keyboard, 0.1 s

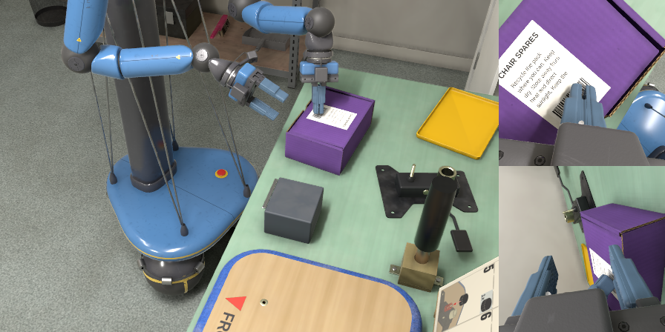R 69 895 1190, 82 35 -44, -31 94 17, 60. L 181 950 1250, 2 91 -42, -100 0 -4, 3. Base. Camera 1049, 0 68 73, 100 0 0

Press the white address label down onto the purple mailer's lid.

L> r9 z4
